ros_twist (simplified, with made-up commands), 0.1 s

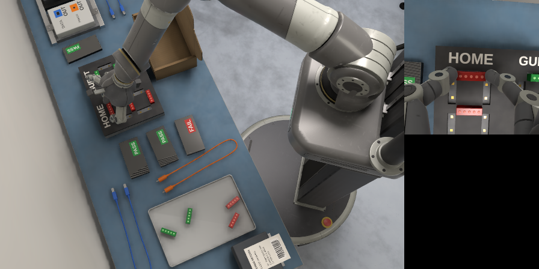R 699 85 73, 34 23 -91, 61 -79 3, 43, tips 0 -34 176, 30 118 162, 0 32 178, -30 117 163. Camera 285 505 1365, 8 -30 -95, -97 -25 0

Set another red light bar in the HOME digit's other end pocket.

twist: {linear: {x: 0.007, y: -0.004, z: -0.042}, angular: {x: 0.00, y: 0.00, z: 0.00}}
gripper: {position: 0.028}
thumb: {thumb_x: 0.000, thumb_y: 0.000, thumb_z: 0.000}
index: {index_x: 0.000, index_y: 0.026, index_z: -0.027}
middle: {middle_x: 0.000, middle_y: 0.000, middle_z: 0.000}
ring: {ring_x: 0.000, ring_y: 0.041, ring_z: -0.027}
